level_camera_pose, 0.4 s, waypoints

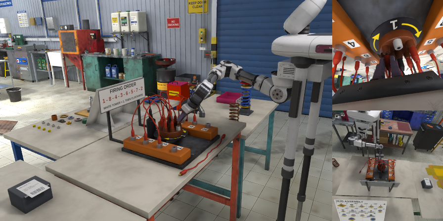R 59 515 1408, -51 78 35, -57 0 -82, 16. Base. Camera 662, -1 31 95, 100 4 0
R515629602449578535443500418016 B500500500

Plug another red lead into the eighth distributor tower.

R515632602450579535443500418000
